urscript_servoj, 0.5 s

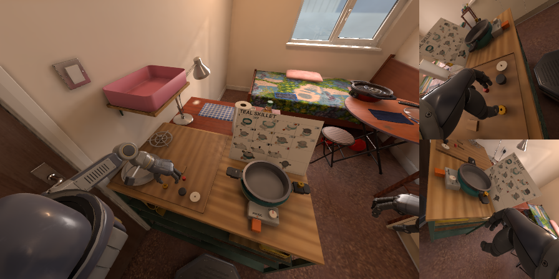R joints 83 61 -56 74 86 -97 -67, 415 -476 179, 0 0 -100, 65 76 0, 34, tips 15 22 124, 24 71 125, 6 71 125, -10 40 66, -21 39 60. L joints 93 65 -99 99 97 -67 -65, 374 304 86, 1 -1 -100, -41 91 -1, 52, tips 15 -13 124, 24 -80 125, 6 -80 125, -10 -40 66, -22 -39 60. Torso joints 609. Base. Camera 111 24 674, 69 21 -69, 30 -96 0
servoj([1.4549, 1.0610, -0.9753, 1.2979, 1.5023, -1.6945, -1.1618]) # right
rq_move(165) # right
set_thumb([0.015, 0.022, 0.124]) # right
set_index([0.024, 0.071, 0.125]) # right
set_middle([0.006, 0.071, 0.125]) # right
set_ring([-0.010, 0.040, 0.066]) # right
set_little([-0.021, 0.039, 0.060]) # right
servoj([1.6240, 1.1368, -1.7324, 1.7346, 1.7010, -1.1637, -1.1358]) # left
rq_move(116) # left
set_thumb([0.015, -0.013, 0.124]) # left
set_index([0.024, -0.080, 0.125]) # left
set_middle([0.006, -0.080, 0.125]) # left
set_ring([-0.010, -0.040, 0.066]) # left
set_little([-0.022, -0.039, 0.060]) # left
set_torso([0.609])
set_base([0.000, 0.000, 0.0000])

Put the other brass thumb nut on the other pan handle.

servoj([1.4552, 1.0605, -0.9755, 1.2988, 1.5017, -1.6942, -1.1620]) # right
servoj([1.6481, 1.1226, -1.7386, 1.6346, 1.7343, -1.2165, -1.2980]) # left
set_ring([-0.010, -0.040, 0.065]) # left
